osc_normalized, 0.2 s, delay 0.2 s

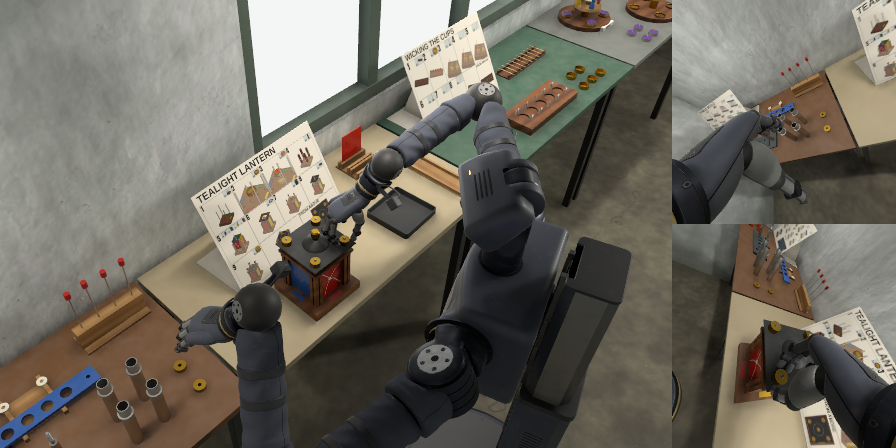R 432 -140 187, 0 0 -100, 73 68 0, 27, tips 15 25 124, 23 68 126, 6 67 125, -10 40 62, -22 40 56. L 443 343 347, 0 0 -100, -100 0 0, 96, tips 15 12 123, 21 -106 124, 4 -106 125, -13 -107 122, -28 -104 102. Base. Camera -26 826 1287, 32 -64 -70, -90 -45 0

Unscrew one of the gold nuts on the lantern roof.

[0.005, 0.002, 0.001, 0.004, 0.001, -0.587, 0.45, 0.000, 0.000, 0.000, 0.000, 0.000, 0.000, 0.000, 0.000, 0.000, 0.000, 0.000, 0.000, 0.000, 0.000, 0.000, 0.000, 0.000, 0.000, 0.000, 0.000, 0.000, -1.00, 0.000, 0.000, 0.000, 0.000, 0.000, 0.000, 0.000, 0.000, 0.000, 0.000, 0.000, 0.000, 0.000, 0.000, 0.000, 0.000, 0.000, 0.000]
